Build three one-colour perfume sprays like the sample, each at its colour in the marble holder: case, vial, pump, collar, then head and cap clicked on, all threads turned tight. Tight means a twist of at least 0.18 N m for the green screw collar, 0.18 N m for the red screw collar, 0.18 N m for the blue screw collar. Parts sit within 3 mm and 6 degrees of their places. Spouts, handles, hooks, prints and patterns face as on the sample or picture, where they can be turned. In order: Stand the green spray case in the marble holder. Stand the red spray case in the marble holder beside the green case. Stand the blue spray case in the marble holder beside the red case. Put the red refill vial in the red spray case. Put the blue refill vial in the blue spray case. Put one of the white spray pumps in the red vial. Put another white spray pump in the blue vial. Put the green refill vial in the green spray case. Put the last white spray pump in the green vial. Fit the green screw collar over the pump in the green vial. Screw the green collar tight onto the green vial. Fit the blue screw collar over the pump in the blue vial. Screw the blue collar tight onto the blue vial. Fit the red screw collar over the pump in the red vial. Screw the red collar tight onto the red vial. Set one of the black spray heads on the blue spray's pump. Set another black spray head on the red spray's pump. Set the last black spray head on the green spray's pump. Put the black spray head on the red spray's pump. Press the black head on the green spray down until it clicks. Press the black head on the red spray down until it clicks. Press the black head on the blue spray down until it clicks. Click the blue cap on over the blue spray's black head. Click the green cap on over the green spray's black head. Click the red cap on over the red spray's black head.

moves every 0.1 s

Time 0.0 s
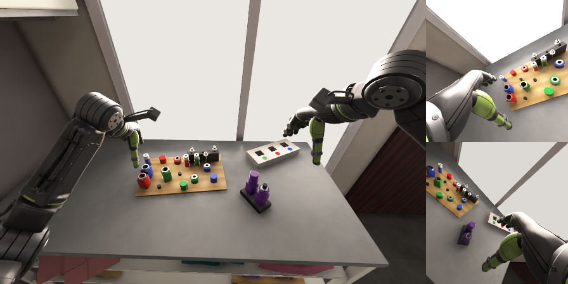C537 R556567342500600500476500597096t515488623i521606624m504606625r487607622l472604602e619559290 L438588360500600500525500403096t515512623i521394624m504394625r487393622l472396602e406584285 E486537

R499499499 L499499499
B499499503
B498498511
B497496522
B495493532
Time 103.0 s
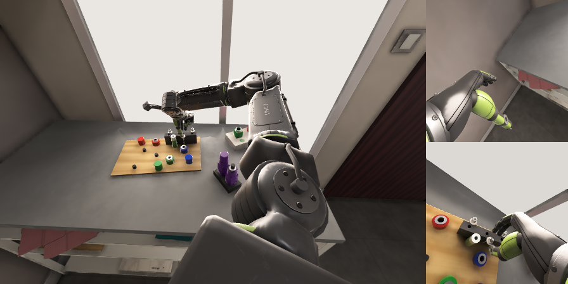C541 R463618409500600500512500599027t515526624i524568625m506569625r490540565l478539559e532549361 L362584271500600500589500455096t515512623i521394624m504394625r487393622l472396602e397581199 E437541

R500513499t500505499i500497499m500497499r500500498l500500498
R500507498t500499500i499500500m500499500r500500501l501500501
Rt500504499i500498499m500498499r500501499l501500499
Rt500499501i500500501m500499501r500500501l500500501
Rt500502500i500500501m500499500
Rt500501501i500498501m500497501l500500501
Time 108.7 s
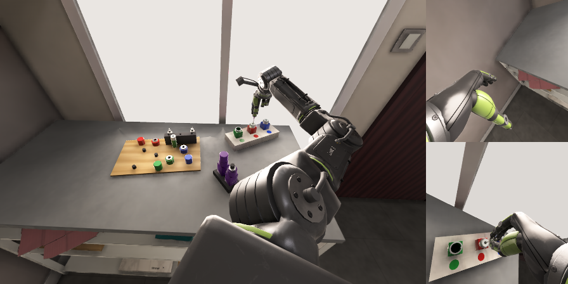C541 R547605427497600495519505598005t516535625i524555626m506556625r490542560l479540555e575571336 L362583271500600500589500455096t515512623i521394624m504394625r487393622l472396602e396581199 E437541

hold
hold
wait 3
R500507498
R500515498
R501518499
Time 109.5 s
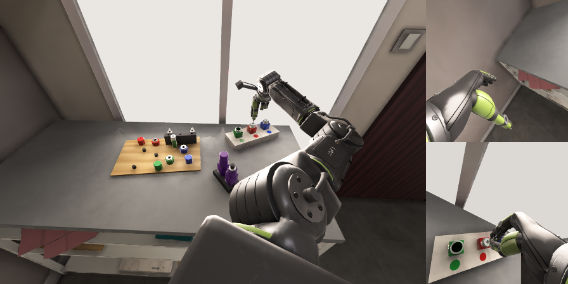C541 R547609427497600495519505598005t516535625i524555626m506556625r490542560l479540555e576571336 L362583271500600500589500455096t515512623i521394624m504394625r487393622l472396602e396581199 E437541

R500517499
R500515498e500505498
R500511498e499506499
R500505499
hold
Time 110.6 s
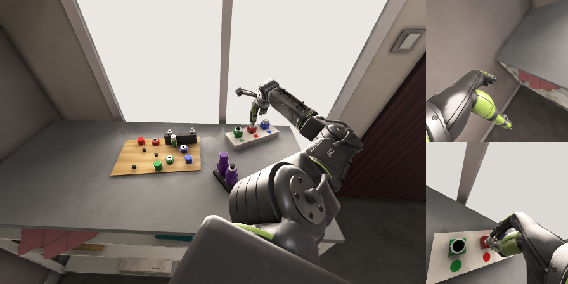C541 R547616427496600495518505598009t515533625i524557626m506558625r490542560l479540555e576573335 L362583271500600500589500455096t515512623i521394624m504394625r487393622l472396602e396581199 E437541

R495483498t500491499i499513499m500511500r500500502l500500502
R478486496501500500500t500494499i499510499m500508500
R460493495t500497499
R448498494r500500502l500500502
R443499493500500499500t500501500r500500502e482489520
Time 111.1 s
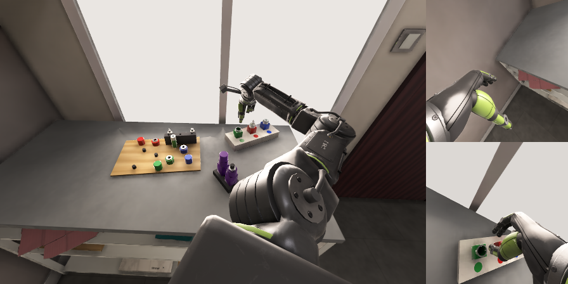C541 R529612425497600496518504598025t515526624i523567625m506567625r490541563l478540557e573569340 L362583271500600500589500455096t515512623i521394624m504394625r487393622l472396602e396581199 E437541

R442499492501500499500r500500502l500500502e478488522
R442498493i500499500r500500502
R443498493
R443499493500500500500r500499501l501499501
R443499493501501499500
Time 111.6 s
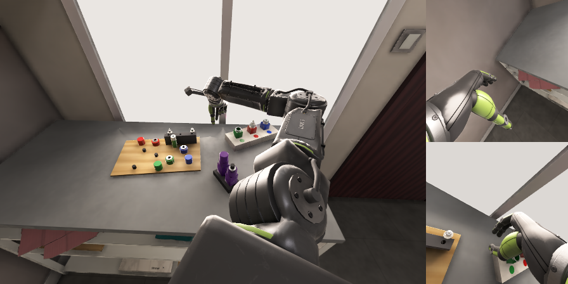C541 R496611422498600498518503598024t515527624i523566625m506567625r490541565l478539559e558558352 L362584271500600500589500455096t515512623i521394624m504394625r487393622l472396602e396581199 E437541

R443499493r500499501
R443499492e453479518
R442499493501500500500e450486515
R443498493e447486511
R444499493e446488507
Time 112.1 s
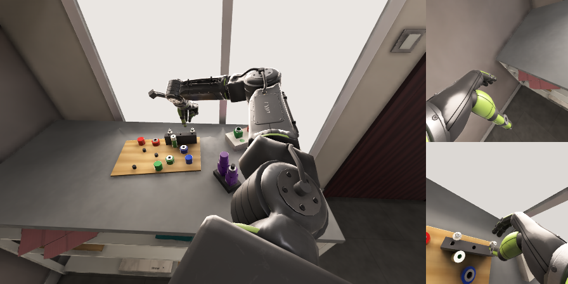C541 R464612419499600499519501598024t515527624i523566625m506567625r490540566l479539559e531547361 L362584271500600500589500455096t515512623i521394624m504394625r487393622l472396602e397581199 E437541

R449498494501500500500
R457499494501500499500
R471503496
R484506497
R494504499
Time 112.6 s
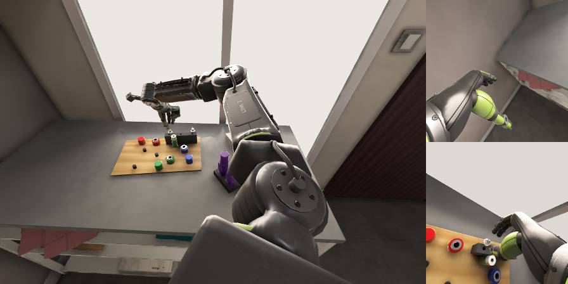C541 R447614417500600500519500598024t515527624i523566625m506567625r490540566l479539559e511546361 L363584271500600500589500455096t515512623i521394624m504394625r487393622l472396602e397581199 E437541

R499500499
hold
hold
hold
hold
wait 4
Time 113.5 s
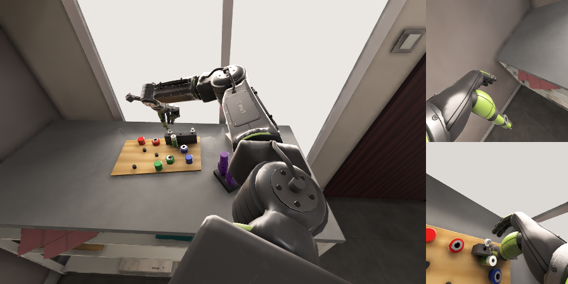C541 R447614417500600500519500598024t515527624i523566625m506567625r490540566l479539559e511546361 L362583271500600500589500455096t515512623i521394624m504394625r487393622l472396602e397581199 E437541

R500506498
R500514498
R500516498
R500513498
R501506499
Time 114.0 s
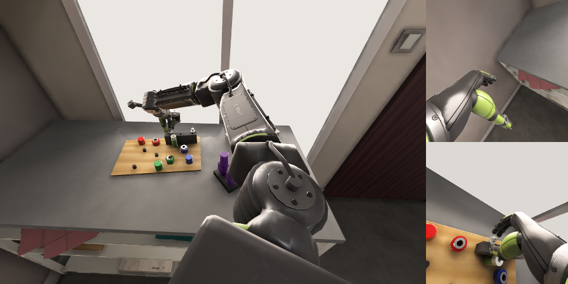C541 R447621417500600500519500598024t515527624i523566625m506567625r490540566l479539559e509549361 L362583271500600500589500455096t515512623i521394624m504394625r487393622l472396602e397581199 E437541

hold
R500498498
R500498498
Rt500503500i500496500m500496500
hold
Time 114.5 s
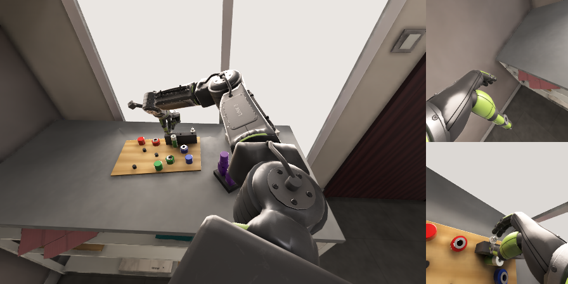C541 R446621417500600500519500598021t515528624i523565625m506565625r490540566l479539559e509549361 L362583271500600500589500455096t515512623i521394624m504394625r487393622l472396602e397581199 E437541

Ri500496500m500496500
Rt500503500i500496500m500496500
Ri500496500m500496500
Rt499503500i500496500m500496500
Rt499503500i500496500m500495500
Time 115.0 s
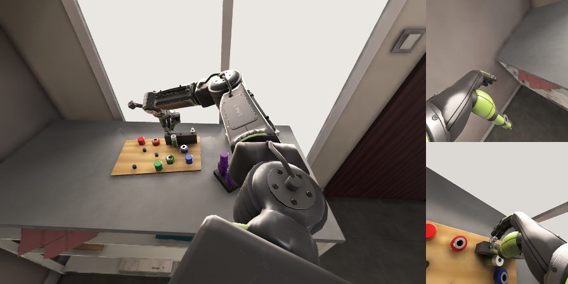C541 R447621417500600500519500598011t515532624i523559625m506559625r490540566l479539559e509549361 L362583271500600500589500455096t515512623i521394624m504394625r487393622l472396602e397581199 E437541

Ri500496500m500496500
Rt500503500i500496500m500495500
Rt500503500i500495500m500495500
Rt500499500i500498500m500499500
Rt501504499i500499499m500499499r500500499l500500499
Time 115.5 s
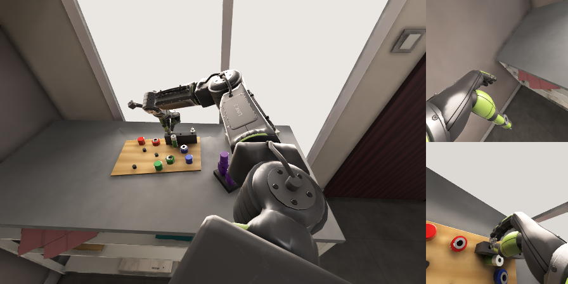C541 R446621417500600500519500598007t515532624i524555626m506554626r490540566l479539559e509549361 L362583271500600500589500455096t515512623i521394624m504394625r487393622l472396602e397581199 E437541

Rt501506498m500499498r500500497l500500497
Rt501508498i499498499m500497499
Rt500506499i499497499r500500497
Ri499496499r500500497l501501498
Rl501501498
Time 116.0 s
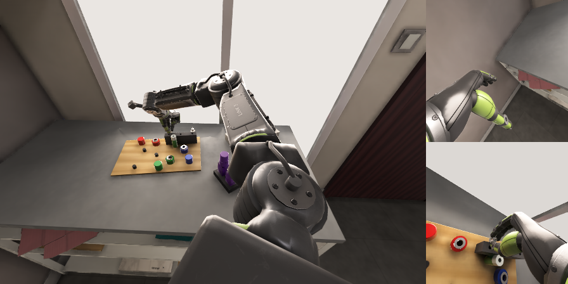C541 R447621417500600500519500598005t515534624i524555625m507555626r490540562l479539556e509549361 L362583271500600500589500455096t515512623i521394624m504394625r487393622l472396602e397581199 E437541

R501497499r500501497
R500489499l500501498
R500477499e503490499
R502462499e506484499
R506452499e510482499
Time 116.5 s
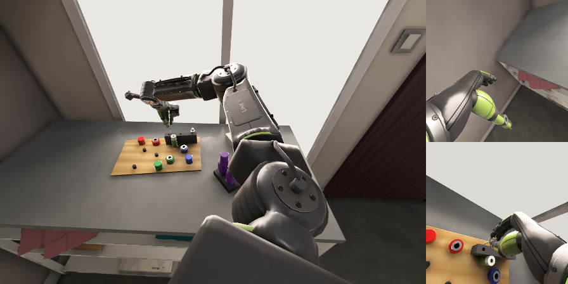C541 R447609417500600500519500598005t515534624i524555625m507554626r490541559l479541554e511545361 L362583271500600500589500455096t515512623i521394624m504394625r487393622l472396602e397581199 E437541

R522457501500501500500
R541468505501501500500
R554483507501501500500
R559494507501501500500
R560498507501502500500
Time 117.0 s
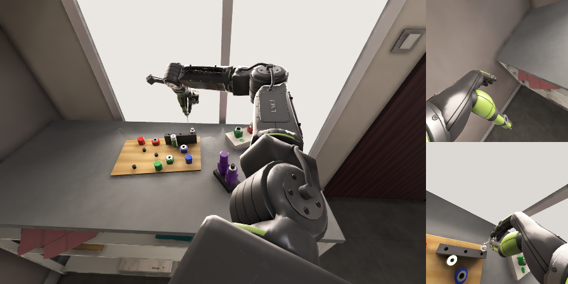C541 R472598421500600501521499598005t515534624i524555625m507554626r490541559l479541554e534545360 L362583271500600500589500455096t515512623i521394624m504394625r487393622l472396602e396581199 E437541

R559498507
R559499507500501500500
R560498508501502500500
R561498508
R560498507501501499500
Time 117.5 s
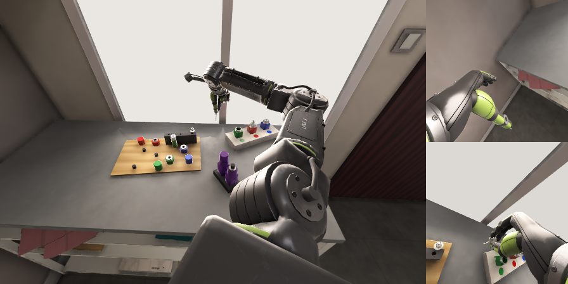C541 R506598426500600502524498597005t515534624i524555625m507554626r490541559l479541554e558557352 L362583271500600500589500455096t515512623i521394624m504394625r487393622l472396602e396581199 E437541

R561499508501502499500e528523480
R561499508501502500500e524523480
R559498508501502500500e520521480
R560498508
R560499508501501499500
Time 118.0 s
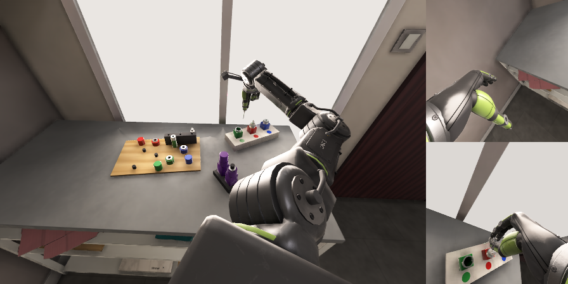C541 R539599431500600503526497596005t515534624i524555625m507554626r490541559l479541554e571569342 L362584271500600500589500455096t515512623i521394624m504394625r487393622l472396602e396581199 E437541

R560498508501502499500
R556498507
R549499505501501500500e505506493
R534503503502501500500
R519507502
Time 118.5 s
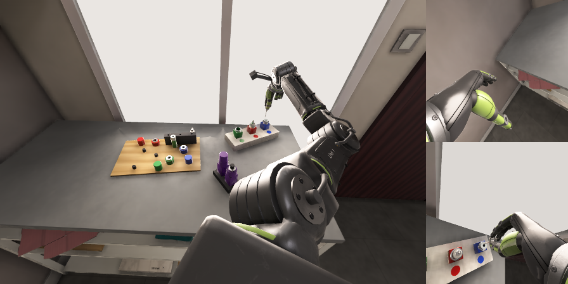C541 R564600435500600505528495596005t515534624i524555625m507554626r490541559l479541554e575572336 L362584271500600500589500455096t515512623i521394624m504394625r487393622l472396602e396581199 E437541

R508505500
R501500499
hold
Rt501506498i500498499m499497498r500501499
hold
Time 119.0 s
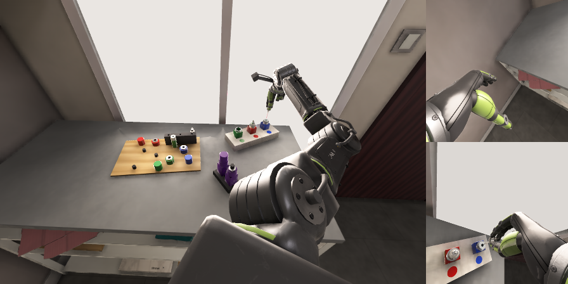C541 R565601435500600505528495596005t515534624i524555625m506554625r490542559l479541553e575572336 L362584271500600500589500455096t515512623i521394624m504394625r487393622l472396602e396581199 E437541

hold
hold
hold
R500500500499500499500
R500502500498500499500
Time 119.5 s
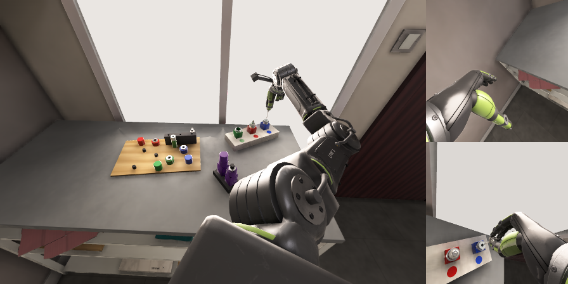C541 R565602435501600504528496596004t515535624i524555625m506554625r490542559l479541553e575572336 L362584271500600500589500455096t515512623i521394624m504394625r487393622l472396602e396581199 E437541

R500504500498500499500
R500506499
R500506499
R500506499
R500503499
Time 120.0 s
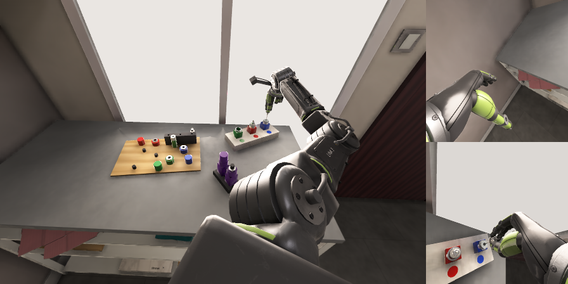C541 R565606435502600503528497596004t515535624i524555625m506554625r490542559l479541553e575572337 L362584271500600500589500455096t515512623i521394624m504394625r487393622l472396602e396581199 E437541

hold
hold
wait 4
R500507498t500505499i499496499
R500515498
R500518499
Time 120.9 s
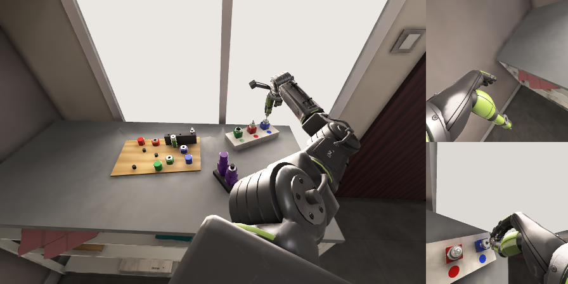C541 R565610435502600503528497596004t515535624i524555625m506554625r490542559l479541553e575573336 L362584271500600500589500455096t515512623i521394624m504394625r487393622l472396602e396581199 E437541

R500517499
R500514499
R500511499
hold
hold
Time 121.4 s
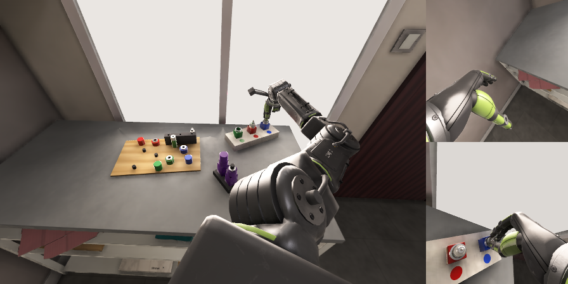C541 R565617435502600503529497596004t515535624i524555625m506554625r490542559l479541553e575574335 L362584271500600500589500455096t515512623i521394624m504394625r487393622l472396602e396581199 E437541

hold
Rt500503499i499498499m500499499
R501499499499499500500t500501500i500499500m500499500
Rt500498500i500502500m500502500
R500497499500499500500t500496500i500504500m500504500
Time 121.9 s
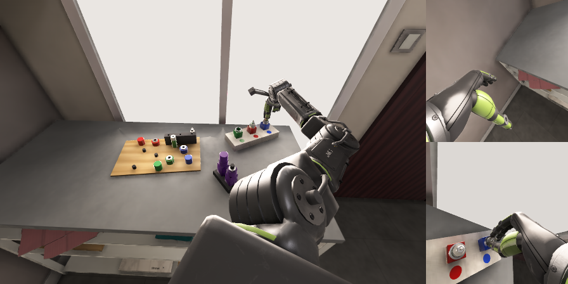C541 R566617435502600502528498596007t515533624i524556625m506555625r490542559l479541553e575574336 L362584271500600500589500455096t515512623i521394624m504394625r487393622l472396602e396581199 E437541

R499488498t500489500i501513500m500514500r500500502l500500501e499502501
R497480497500498500500t500487500i500516500m500516500
R483477494500491500500t500492500i500512500m500512500l500499502
R466480490500482500500t500498500i499505500r500500502
R452490487500474500500l500500502
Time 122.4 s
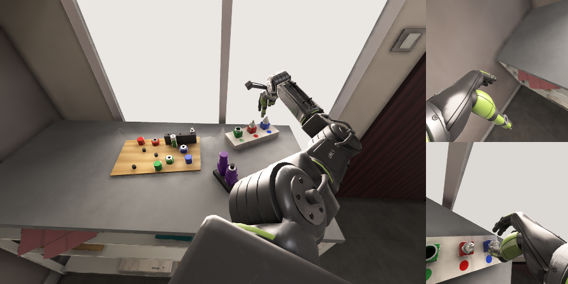C541 R557608433501600503513497599034t514522624i524571625m506571625r490542561l478540555e575573335 L362583271500600500589500455096t515512623i521394624m504394625r487393622l472396602e396581199 E437541

R444499485499470500500r500500502l500500502
R441503484499468500500r500500502e496503503
R440503483499468500500l500500502e493502506
R441503484499469500500r500500502e491497510
R441503484499468500500e489493513
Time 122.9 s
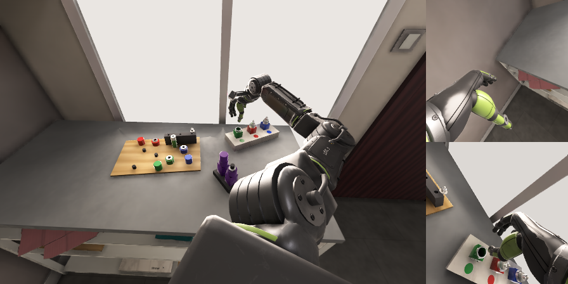C541 R523610424501600502450499587033t515523624i524571625m506571625r490542564l478540558e573573338 L362583271500600500589500455096t515512623i521394624m504394625r487393622l472396602e396581199 E437541

R441503484499468501500r500499501l501500501e485493516
R441502484499468501500r500499501e482488519
R442502484500468500500e478484522
R442503484500468500500r500499501l500499501e474476524
R443502485499469501500e469464526
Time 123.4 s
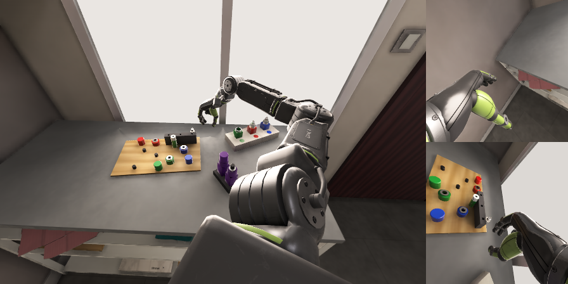C541 R490612416500600501409500542033t515523624i524571625m506571625r490540566l479539559e563565348 L362584271500600500589500455096t515512623i521394624m504394625r487393622l472396602e396581199 E437541

R442503485499469500500
R442503485499469500500e448466526 Le500500500
R443502485499469500500m501500500e443479522
R443505483499469500500
R451504487500474501500
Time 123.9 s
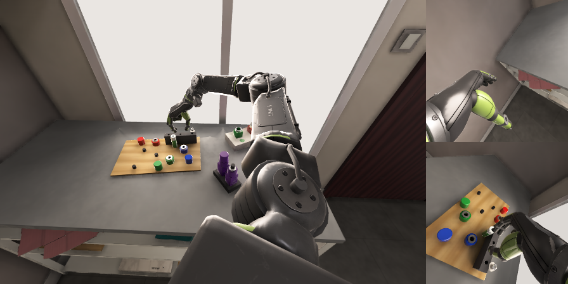C541 R462614409501600500400501490033t515523624i524571625m506571625r490540566l478539560e535550361 L362584271500600500589500455096t515512623i521394624m504394625r487393622l472396602e396581199 E437541

R468505491500483501500
R482508493500490500500
R494505497500496500500
hold
hold
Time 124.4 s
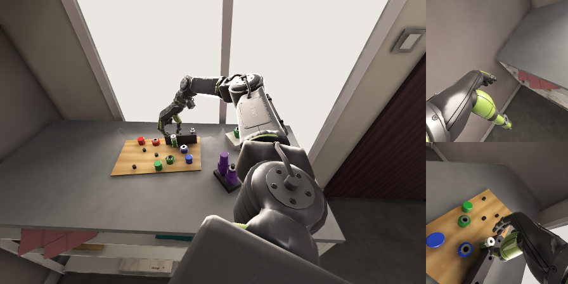C541 R452617406500600500404500472033t515523624i524571625m507571625r490540566l478539560e523551362 L362583271500600500589500455096t515512623i521394624m504394625r487393622l472396602e397581199 E437541

hold
hold
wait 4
R502498498
hold
R501498499
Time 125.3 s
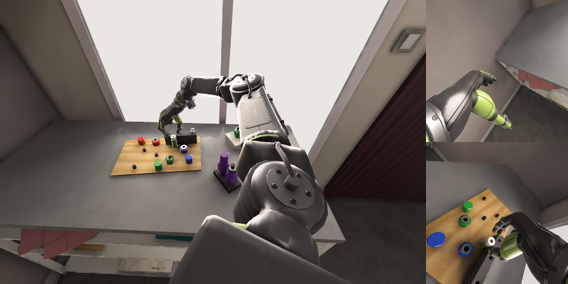C541 R452617406500600500404500473033t515523624i524571625m507571625r490540566l478539560e523551362 L362583271500600500589500455096t515512623i521394624m504394625r487393622l472396602e397581199 E437541

hold
hold
hold
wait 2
R501504499500499500500
R501510499500498500500
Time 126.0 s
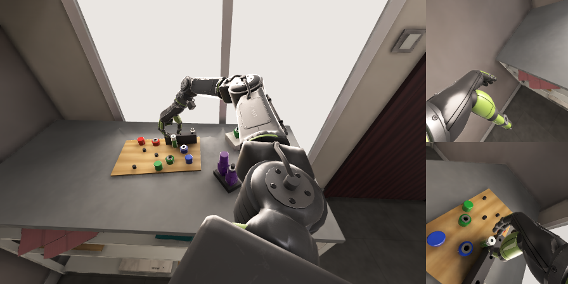C541 R452619407500600500404500472033t515523624i524571625m507571625r490540566l478539560e522552362 L362583271500600500589500455096t515512623i521394624m504394625r487393622l472396602e396581199 E437541

R500511499
R500509499
R501504498
R501500498
hold
hold
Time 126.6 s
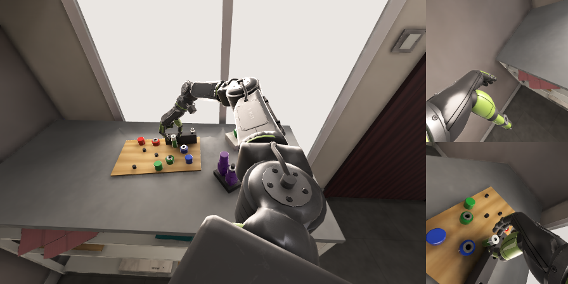C541 R452622407500600500404500471033t515523624i524571625m507571625r490540566l478539560e521554362 L362583271500600500589500455096t515512623i521394624m504394625r487393622l472396602e397581199 E437541

Rt500506500i500495500m500496501
hold
Ri500494500m500495500
Rt500505500i500494500m500494500
Rt500504500i500495500m500494500
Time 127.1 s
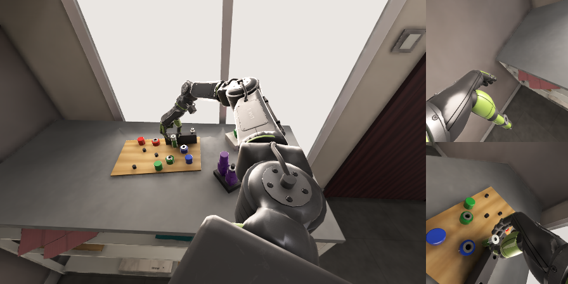C541 R452622407500600500404500471019t515530625i524564626m507564626r490540566l478539560e521554362 L362583271500600500589500455096t515512623i521394624m504394625r487393622l472396602e397581199 E437541

Rt500504500i500494500m500495500
Rt501500500i500499500m500494500
Rt501505499i499497499m499498499
Rt501508498m499498499r500500497l501500497
Rt500507498
